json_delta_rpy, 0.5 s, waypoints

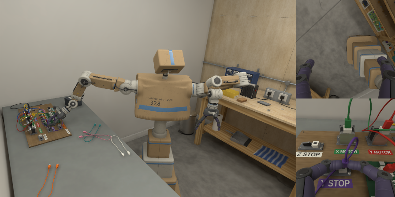R 99 -855 44, 47 -70 -54, -83 -56 0, 6, tips 0 -12 129, 0 11 130. L 313 262 195, 0 0 -100, 0 -100 0, 126, tips 0 75 146, 0 -74 147. Base. Camera 1358 -193 814, -92 5 -38, 3 100 6

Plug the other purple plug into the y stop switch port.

{"right": {"position": {"x": 5.7, "y": 3.7, "z": -0.9}, "grip": 0.00, "thumb": {"thumb_x": 0.0, "thumb_y": 15.5, "thumb_z": -10.4}, "index": {"index_x": 0.0, "index_y": -25.0, "index_z": -19.0}}, "left": {"position": {"x": 0.0, "y": 0.1, "z": 0.0}}, "base": {"forward": 0.1, "left": 0.0, "turn_left": 0.0}}
